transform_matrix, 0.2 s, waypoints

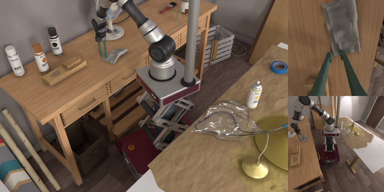R 225 -465 895, 0 0 -100, -46 89 -1, 25. Camera 789 1157 2111, -34 -64 -69, -87 50 -3
matrix: -0.886 -0.464 0.004 0.225 -0.464 0.886 -0.004 -0.465 -0.001 -0.006 -1.000 0.895; gripper: 0.025

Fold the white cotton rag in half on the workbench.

matrix: -0.886 -0.464 0.004 0.229 -0.464 0.886 -0.004 -0.464 -0.002 -0.006 -1.000 0.891
